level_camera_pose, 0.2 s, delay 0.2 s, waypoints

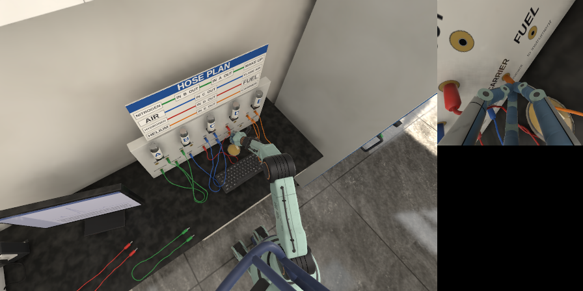R 104 1131 669, -40 65 64, 35 76 -56, 0, tips 0 -1 146, 6 9 150, -7 9 150. Base. Camera 1216, 1 89 46, 100 -1 0
R526783417460565564535576444000t500500500i500500500m500500500 B500500500

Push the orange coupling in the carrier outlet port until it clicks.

R529780413460564566533577446024t500480500i513501497m488501497
